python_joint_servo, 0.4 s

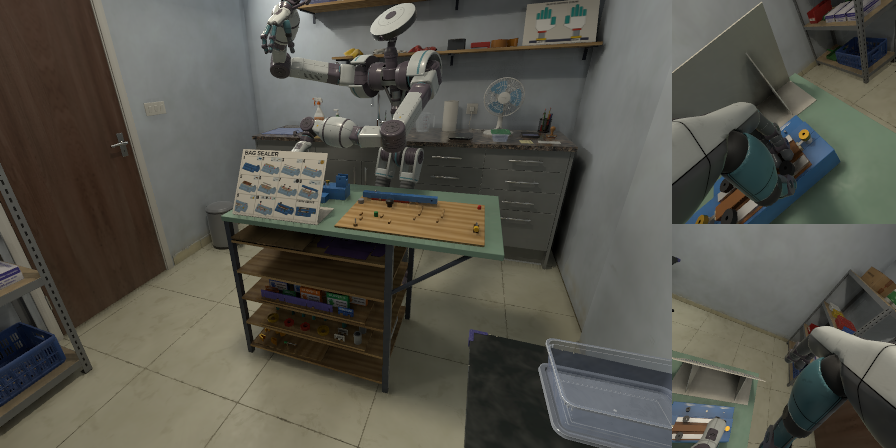R joints 113 47 -57 104 -104 106 -131, 650 -221 1494, 0 0 -100, 100 0 0, 119, tips 21 -14 152, 30 130 154, 6 130 155. L joints 71 8 -81 94 23 -95 88, 643 -192 915, -1 -1 -100, -99 -16 1, 22, tips 22 -37 153, 33 -80 155, 9 -79 155. Torso joints 544. Base. Camera 1834 1043 1395, -70 -58 -41, -63 78 -4
right.servo_j([1.976, 0.826, -0.993, 1.814, -1.822, 1.857, -2.280])
right.gripper.move(0.119)
right.move_thumb(0.021, -0.014, 0.152)
right.move_index(0.030, 0.130, 0.154)
right.move_middle(0.006, 0.130, 0.155)
left.servo_j([1.237, 0.144, -1.408, 1.648, 0.394, -1.661, 1.533])
left.gripper.move(0.022)
left.move_thumb(0.022, -0.037, 0.153)
left.move_index(0.033, -0.080, 0.155)
left.move_middle(0.009, -0.079, 0.155)
torso.move(0.544)
base.move(0.000, 0.000, 0.000)

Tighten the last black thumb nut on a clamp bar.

right.servo_j([1.977, 0.825, -0.993, 1.814, -1.822, 1.857, -2.279])
left.servo_j([1.213, 0.056, -1.380, 1.560, 0.346, -1.860, 1.736])
left.gripper.move(0.023)
left.move_thumb(0.022, -0.036, 0.153)
left.move_middle(0.009, -0.080, 0.155)
